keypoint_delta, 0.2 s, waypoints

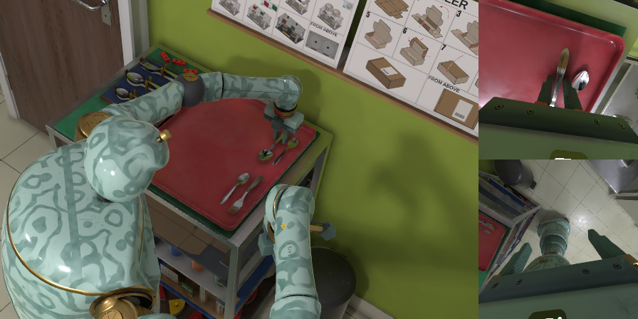R 151 1074 646, 0 100 0, 26 0 -97, 110. L 219 1336 1264, 3 100 7, 83 1 -56, 21. Base. Camera 2225, 5 75 66, 100 -7 0

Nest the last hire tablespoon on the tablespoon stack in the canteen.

R500500500 L500500500489500507511500493
